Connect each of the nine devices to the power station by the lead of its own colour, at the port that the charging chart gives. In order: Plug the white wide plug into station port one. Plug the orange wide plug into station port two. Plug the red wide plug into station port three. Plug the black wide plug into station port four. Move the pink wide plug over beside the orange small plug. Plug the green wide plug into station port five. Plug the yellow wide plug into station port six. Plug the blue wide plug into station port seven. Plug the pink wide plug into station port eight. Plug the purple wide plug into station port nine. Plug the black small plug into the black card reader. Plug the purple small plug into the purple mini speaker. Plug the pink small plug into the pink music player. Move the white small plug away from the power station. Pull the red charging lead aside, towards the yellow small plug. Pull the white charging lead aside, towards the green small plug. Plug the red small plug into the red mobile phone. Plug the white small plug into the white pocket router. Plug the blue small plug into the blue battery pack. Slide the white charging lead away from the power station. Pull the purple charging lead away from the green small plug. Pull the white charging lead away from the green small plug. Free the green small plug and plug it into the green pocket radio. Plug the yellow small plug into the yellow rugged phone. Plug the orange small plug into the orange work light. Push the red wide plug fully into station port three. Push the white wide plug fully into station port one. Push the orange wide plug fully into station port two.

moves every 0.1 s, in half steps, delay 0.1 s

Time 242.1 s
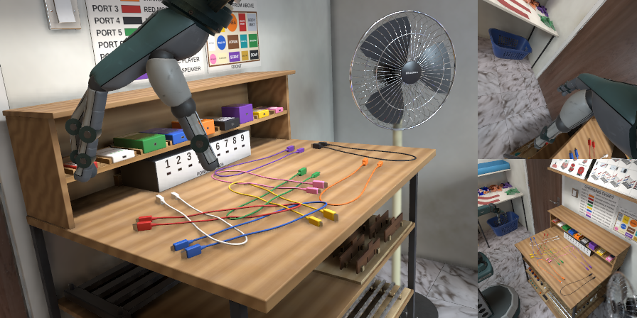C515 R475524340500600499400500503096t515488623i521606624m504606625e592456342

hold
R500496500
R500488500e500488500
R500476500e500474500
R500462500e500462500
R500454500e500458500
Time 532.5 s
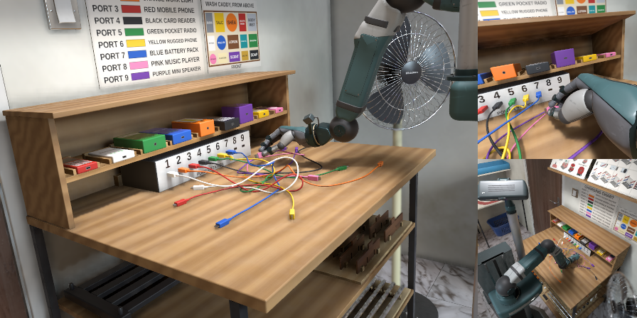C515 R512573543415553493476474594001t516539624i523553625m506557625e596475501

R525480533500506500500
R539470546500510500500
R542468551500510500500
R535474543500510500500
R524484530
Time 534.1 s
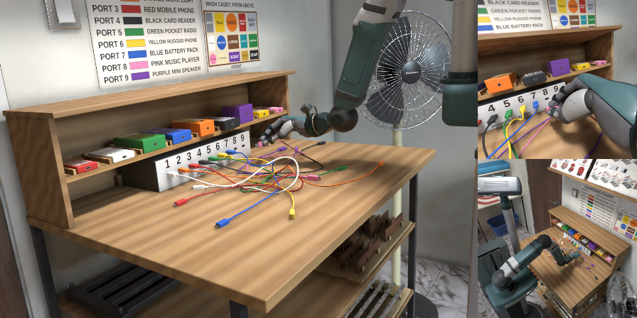C515 R511566542415553501485474596001t516539624i523553625m506557625e593468495

B436500499
B437500499
B443500499
B451500499
B462500500
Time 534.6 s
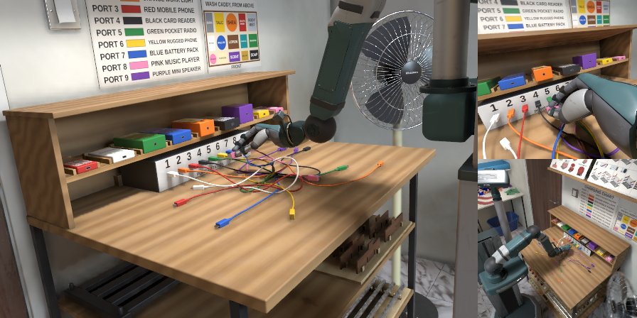C515 R490566515415553501485474596001t516539624i523553625m506557625e571468466

Rt497509496i500497499m500492496 B475500500
hold
hold
hold
R505490514489506504500t498511497i500499500m499493497 B499500500
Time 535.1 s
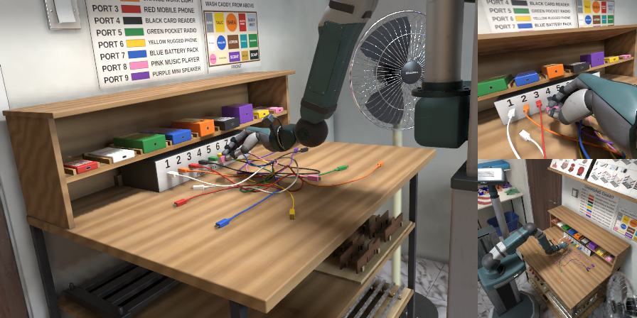C515 R487566511415553501485474596001t515538624i524552624m507557625e567468461

R512482527473512508500
R522478548458522515500
R527480562448528519500
R531484569444532522500t498511496i499498499m500492496
R532492567444536522500t499512495m500491496
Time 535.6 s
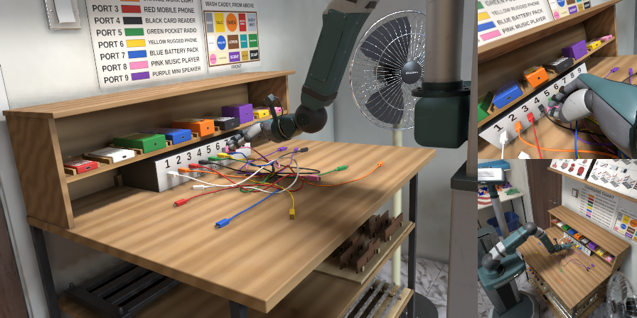C515 R491561523409541501506511599001t515539624i524552625m506557625e572463463

R534502565444536520500t499514494i499497498m500490495
R534506565448538521500t499515494
R534512565448540521500i499496499m499489495
R536518566449542523500
R536526564450544521500
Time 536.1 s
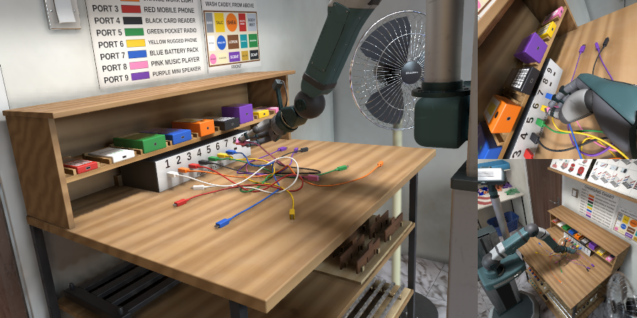C515 R498562538405528516529555579000t516540624i524552624m506557625e576463467

R535534562452544520500
R521538558461538518500
R506538553473528512500
R491528539486514507500
R486516525
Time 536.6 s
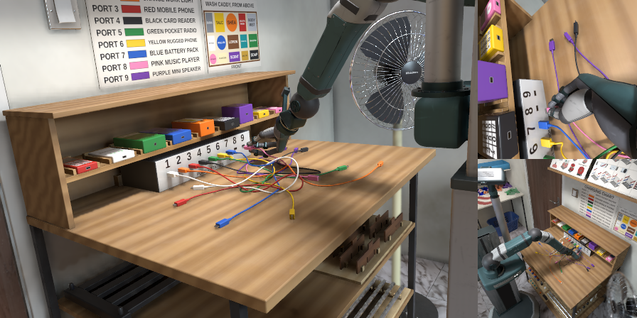C515 R502572554410522538538582543000t515540624i523552625m506557625e577473473

R489508512t498512496i499498499m500490496
R497502503500500500500t498510496i500499499m500492496
Rt498510497
hold
Ri500499500
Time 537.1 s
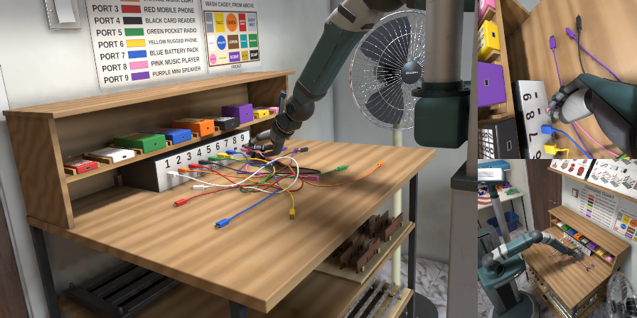C515 R501573555410522538538582543001t515539624i524552624m506557625e576476474

hold
hold
hold
R489498510501502502500
R481496518501502504500
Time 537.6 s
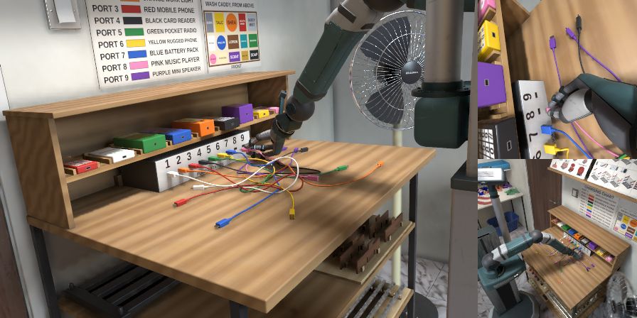C515 R501572556410522538538582543001t515539624i524552625m506557625e576476474

R485498513501502504500
R495498505
hold
hold
hold
hold
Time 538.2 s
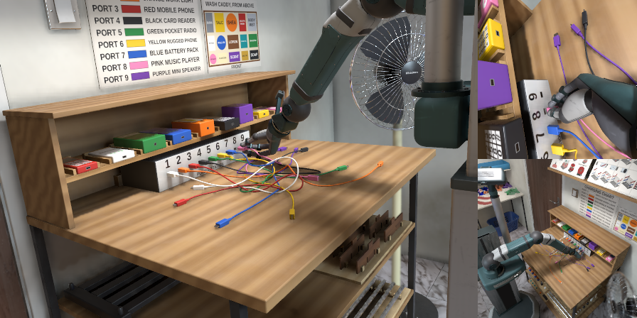C515 R498572558410519539536583543001t515539624i524552625m506557625e576479474

R498502501
R495504503
R495504503
R495502503
R495500503
R495500503
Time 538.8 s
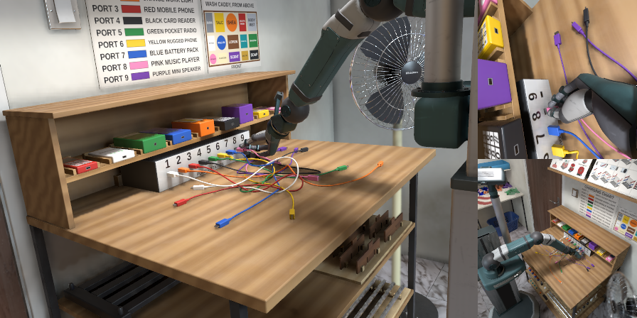C515 R497573559410519539536583543001t515539624i524552625m506557625e575480475

hold
Rt499513495m499491496
Rt499515494i499498499m499490495
R498498501t500516494i499497499m499489495
Rt500518492i498496498m500488494
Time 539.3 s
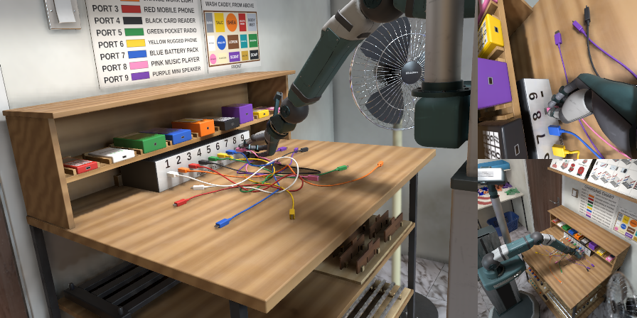C515 R497573559410519539536583543000t515540624i524552624m505557625e575481475

R495500503497504503500t500521491i498494498m500487493
R495500503494508507500m500486493
R493498504500500500500
R492498508509490490500t502522490i498491496m499488495
R488498509
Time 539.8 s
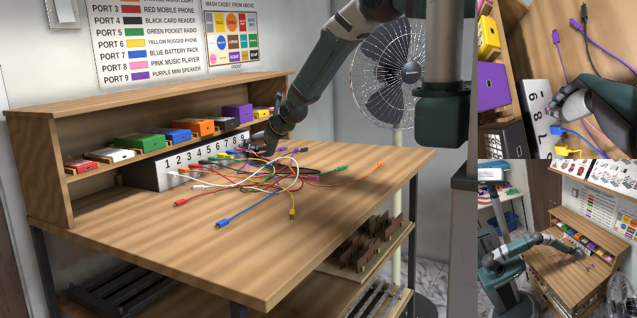C515 R496573559410518540536584541000t516540624i523552625m506557625e575481474

R484500508500500500500
R482500508
R481498510
R485496511
R491498510
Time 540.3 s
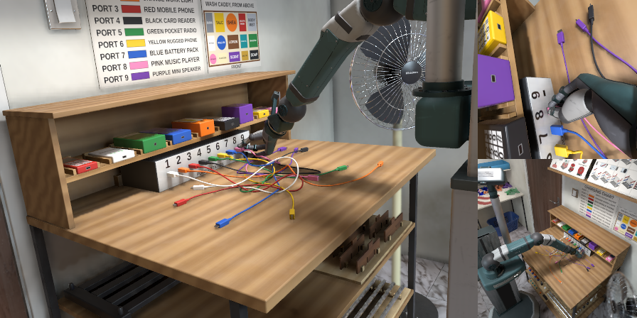C515 R495573560410520538537582543000t516541623i523552625m505557625e575483475

R492498506
R491498504
hold
hold
R498500500t501520492i498492496m500489495
R505500495t501518492
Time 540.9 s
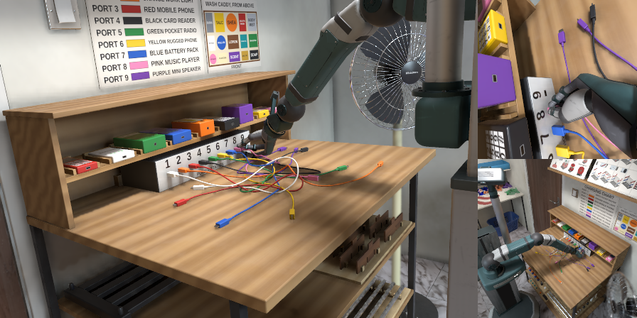C515 R495573560410520538537582543000t516541623i523552625m505557625e575483475

R505500495t501517493i498493497
Rm501490495
hold
Rt500516493
hold
R498500501
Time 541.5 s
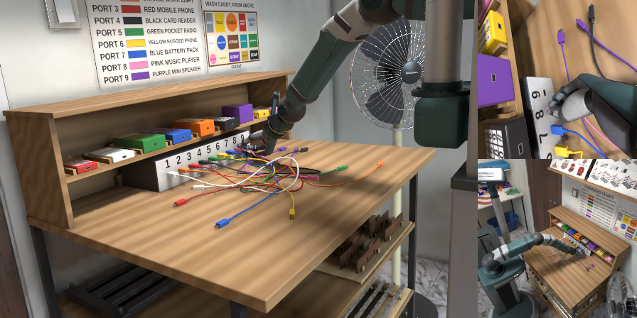C515 R495573560410520538536582544000t517541624i523553625m507557625e575482475

R495500505t500512496i499495498m499493497
Rt500504498i500498499m500498499
R500498500t500499500i500502500m500502500
Rt500497500i500504500m501504500
Rt500495500i500507500m500505500
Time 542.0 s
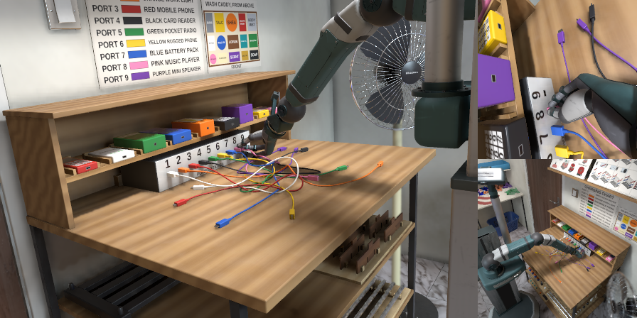C515 R495573560410520538537582544002t517539624i524554625m506559625e575482475

R500500500t499490501i501511501m500508500
Ri500510501m500507500
Ri500505501m500505500
Rt499498500
hold
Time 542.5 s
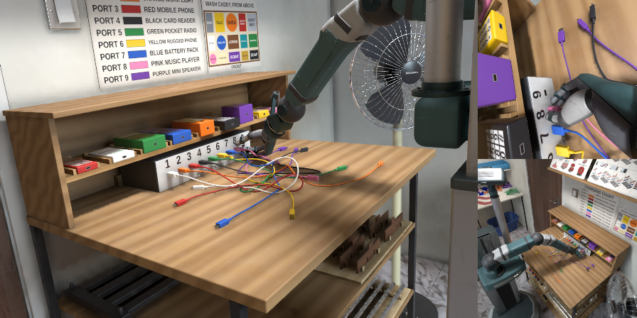C515 R495572560410520538536582544021t516530624i524565626m507566625e575482475

hold
R509500496500502502500m499501501
R518498494
R529494490500502500500m499500501
R538488488500504500500
R545476490500504500500m500499500
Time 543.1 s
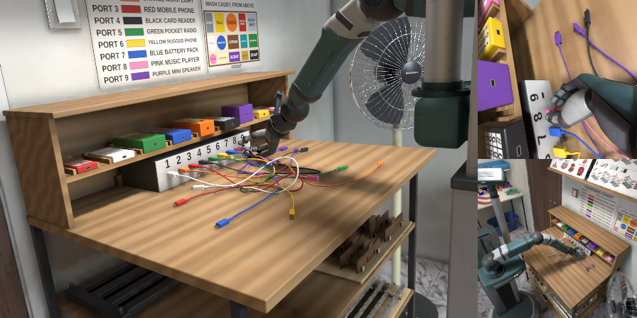C515 R499572559410520539537582543020t515530624i524564626m506566626e577477475

R547468492500504500500
R538470495500504500500m501499499
R528478496
R513488499500502500500
hold
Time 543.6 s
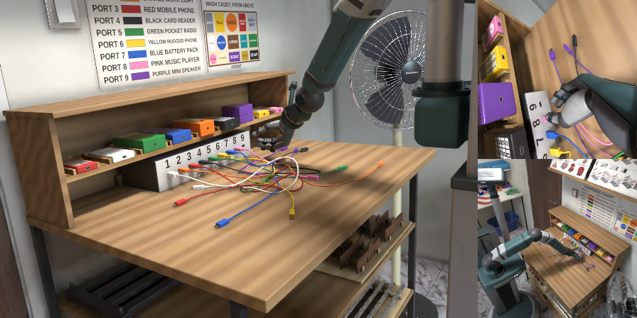C515 R509566557411519542538582542020t515530624i524564626m506565625e580468474

R500498500
hold
hold
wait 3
R500492500t500497500i500503500m500503500
R500484500
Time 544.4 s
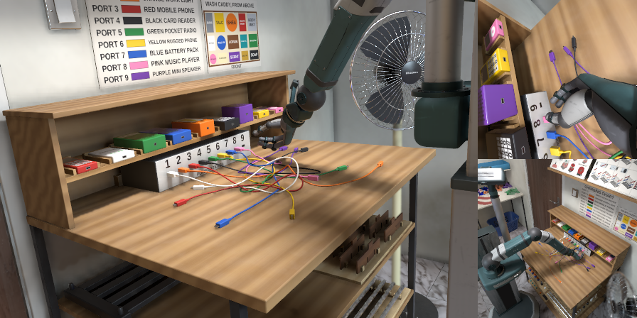C515 R509565557412519543538582542020t515530624i524564626m507565625e581468474

R500482500m500502500
R500484500
R500490500t500499500
hold
hold
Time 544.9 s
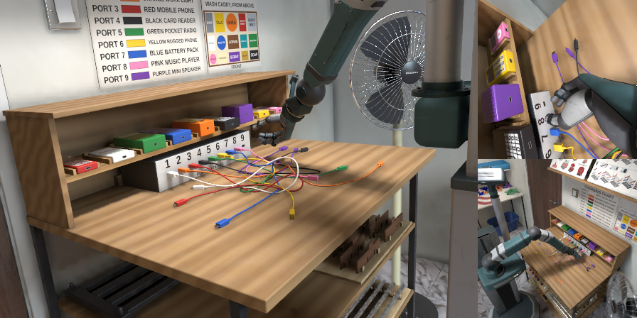C515 R509561557412519543538582542026t515526624i524567626m507567625e581465473

hold
B503500500
B513500500
R502500500 B526500500
B540500501
B551500501
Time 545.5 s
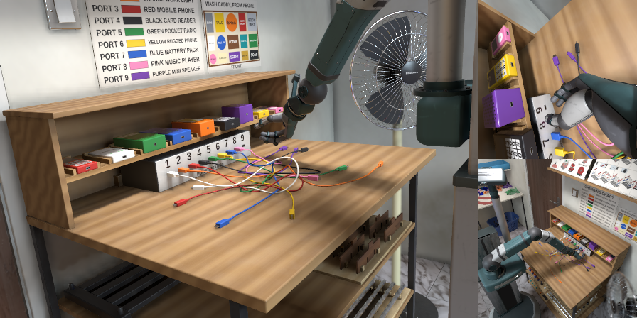C515 R513561563412519543538582542026t515526624i524567626m507567625e587465481

B559500501
B563500501
B564500501
B562500501
B557500501
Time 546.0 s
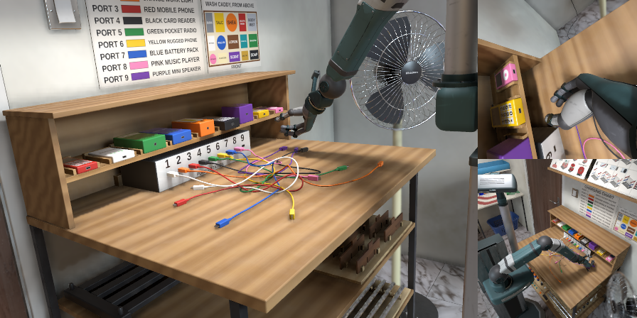C515 R532561587411519542538583542026t515526624i524567626m507567625e606465506

B548500501
B537500500
B523500500
B510500500
hold
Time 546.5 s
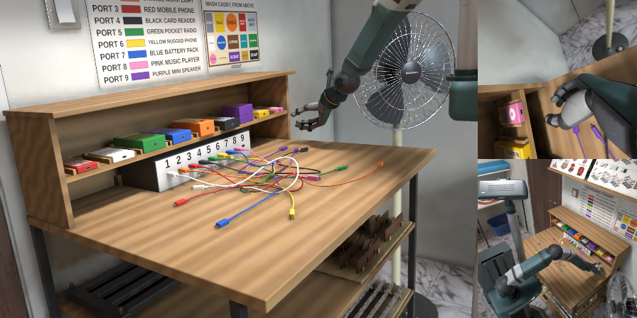C515 R544562603411519542538583542026t515526624i524567626m507567625e617465519

hold
hold
R500500500500498498500
R497500497506492491500
R495498497512482482500
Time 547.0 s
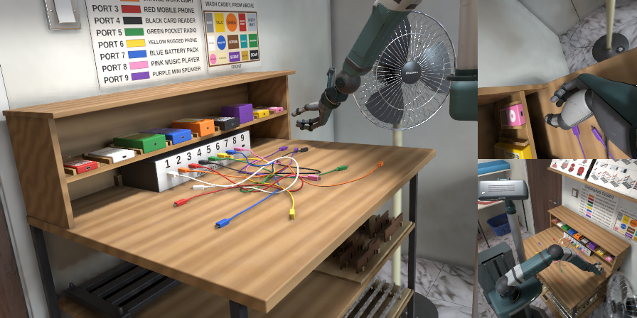C515 R544562603411520542538582542026t515526624i524567626m507567625e617465519

R495498497519470472500
R491498494525462463500
R488498491528456459500
R487498493528454459500
R487498493528454459500
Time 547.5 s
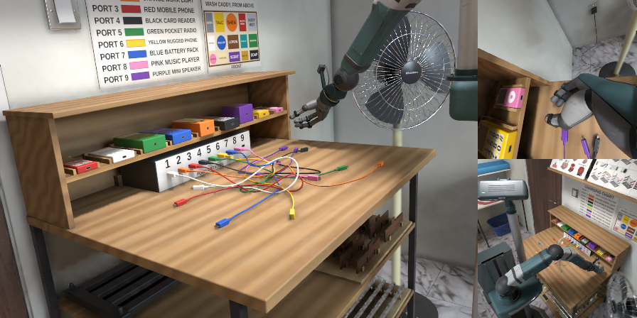C515 R541562600411541519541558570026t515526624i524567626m507567625e617465519

R486498491528454461500
R484498490528454461500
R484498490526452461500
R484498490526452461500
R484498490526452461500
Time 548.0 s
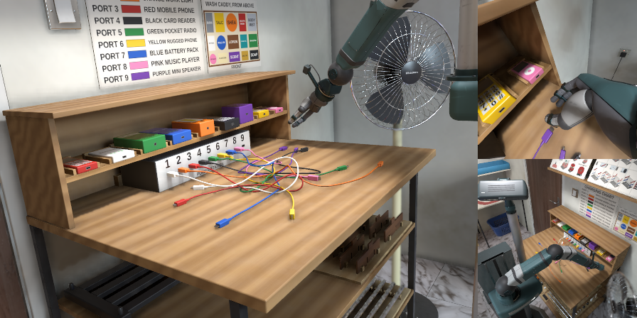C515 R538563598427569497521526594026t515526624i524567626m507567625e616465518

R484498490527452463500
R484500488527450463500
R483500486527450463500
R482500488525450465500
R482500488525450465500
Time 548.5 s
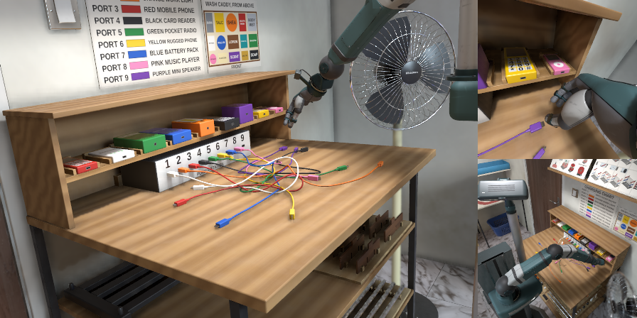C515 R535563595458590490481501598026t515526624i524567626m507567625e614467517

R483500486525448465500
R483500484526448467500
R483502484526448467500
R483504484526448467500
R483502484524448469500
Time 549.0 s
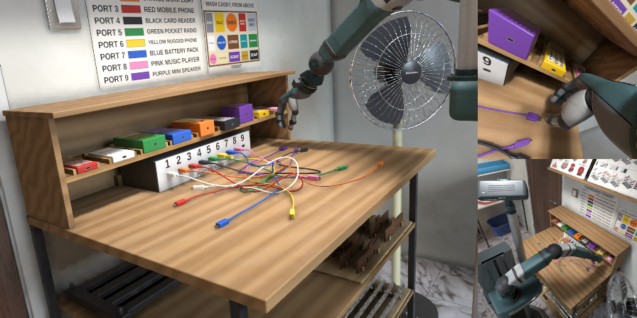C515 R533564592487599499442493581026t515526624i524567626m507567625e611469516

R489502487520458474500
R492500490514470483500
R495500495508484492500
hold
hold
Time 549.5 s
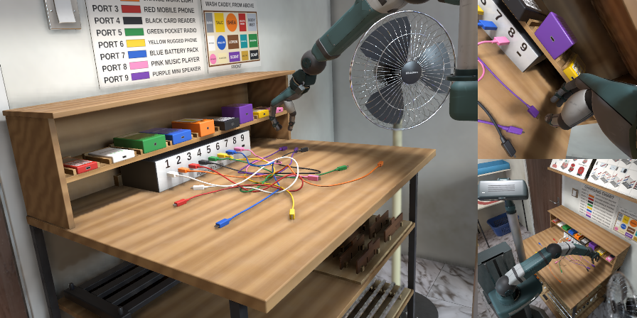C515 R531565590505599514417497556026t515526624i524567626m507567625e609471515

hold
hold
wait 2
R498512500496504501500
R499526498491510504500
R497544497486518507500
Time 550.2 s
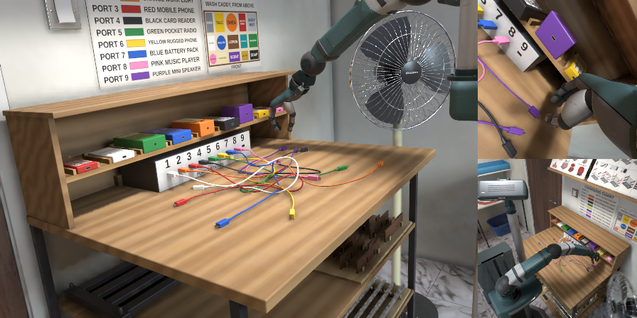C515 R530568589505599511420497559026t515526624i524567626m507567625e608473515

R496552499484522508500
R497556497486518507500
R497548497491512504500
R497534497495506503500
R499520498
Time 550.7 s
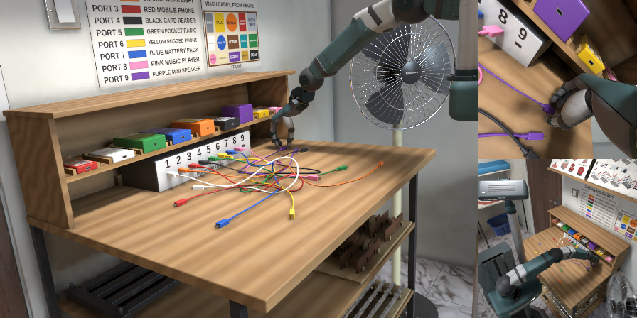C515 R529580588501600500429501570026t515526624i524567626m507567625e607483517

R500508500
R500502500
Rt500503500i500497500m500496500
Rt500504499i500497499m500499499
Rt501508498i499495499m500497499
R502504500t501509498i499495499m500497499
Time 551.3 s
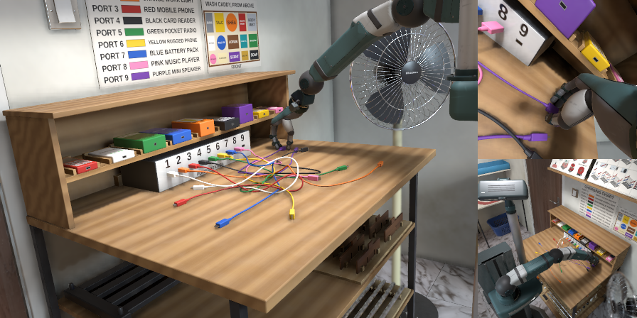C515 R529581588500600500429500570022t515528624i524566626m507565625e606484517

hold
hold
Rt500504499i500497499m499498499
Rm499497499
Rt500505499i500496499
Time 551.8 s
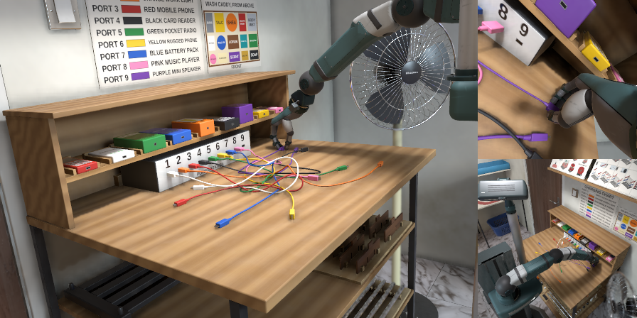C515 R529581588500600500429500570014t516534623i523562625m506564624e606484517

hold
hold
R503492497
R508478494500498498500
R522458485501494494500
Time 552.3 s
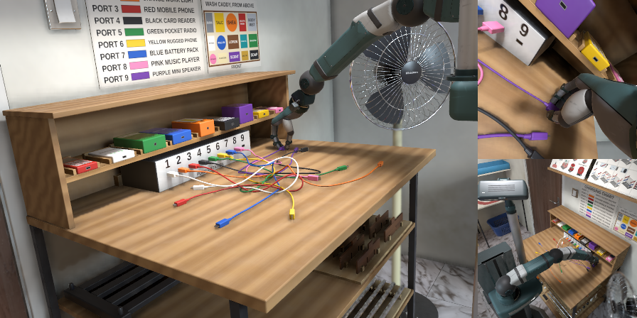C515 R530579588501600500428500570014t516534623i524562625m506563624e607482517

R537446474503488488500
R546448463503476480500
R549460458504464472500
R548476454504452464500
R546488453506440458500
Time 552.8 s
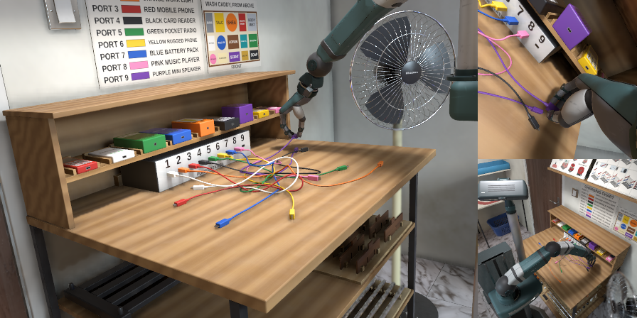C515 R541569579519598507414513550014t516534623i524562625m506563624e610464513

R544492453504432458500
R546494451502430457500
R547496449499428461500
R546496451497428462500
R543502457494426464500
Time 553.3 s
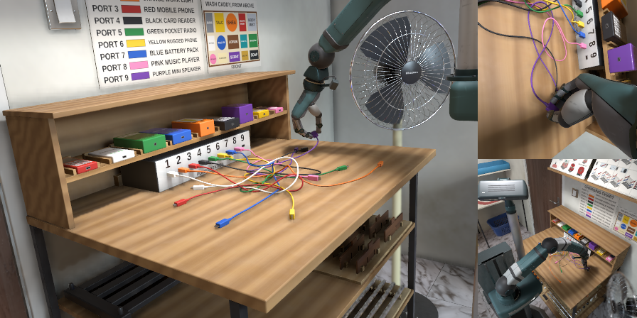C515 R554567567541586529411545493014t516534623i524562625m506563624e611457509

R540506462491426467500
R534512467491426469500
R532516470488426473500
R534520471484424474500
R533520475481426477500
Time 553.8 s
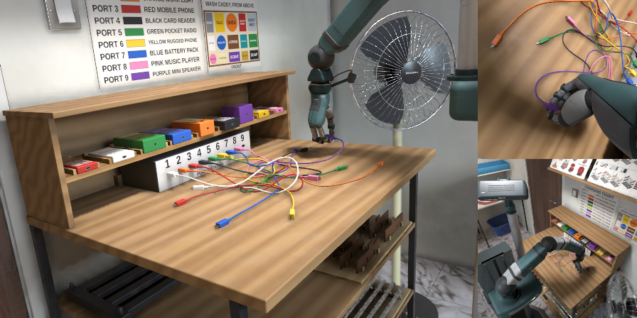C515 R563570559536580549449560439014t516534623i524562625m506563624e610457507

R527520482480426481500
R519520490477428482500
R508524502475430484500
R495526511472434487500t499506498m501498500
R479524510477448493500
